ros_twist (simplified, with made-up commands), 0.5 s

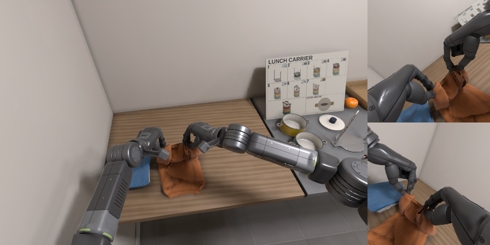R 717 58 164, 24 35 -90, 93 19 32, 0, tips 16 43 123, 24 55 126, 6 52 125, -10 43 56, -22 42 51. L 740 153 167, 21 -30 -93, -83 44 -33, 0, tips 15 -35 125, 23 -49 125, 9 -51 126, -11 -43 56, -22 -42 51. Base. Camera 234 210 764, 69 -20 -69, -32 -95 -4

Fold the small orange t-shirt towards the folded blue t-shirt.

right_twist: {linear: {x: 0.075, y: -0.003, z: 0.028}, angular: {x: 0.13, y: -0.35, z: 0.04}}
right_gripper: {position: 0.000}
right_thumb: {thumb_x: 0.000, thumb_y: 0.000, thumb_z: 0.000}
right_index: {index_x: 0.000, index_y: 0.000, index_z: 0.000}
right_middle: {middle_x: 0.000, middle_y: 0.000, middle_z: 0.000}
right_ring: {ring_x: 0.000, ring_y: 0.000, ring_z: 0.000}
right_little: {little_x: 0.000, little_y: 0.000, little_z: 0.000}
left_twist: {linear: {x: 0.069, y: -0.015, z: 0.025}, angular: {x: -0.18, y: -0.31, z: 0.01}}
left_gripper: {position: 0.000}
left_thumb: {thumb_x: 0.000, thumb_y: 0.000, thumb_z: 0.000}
left_index: {index_x: 0.000, index_y: 0.000, index_z: 0.000}
left_middle: {middle_x: 0.000, middle_y: 0.000, middle_z: 0.000}
left_ring: {ring_x: 0.000, ring_y: 0.000, ring_z: 0.000}
left_little: {little_x: 0.000, little_y: 0.000, little_z: 0.000}
cmd_vel: {linear: {x: 0.000, y: 0.000}, angular: {z: 0.000}}
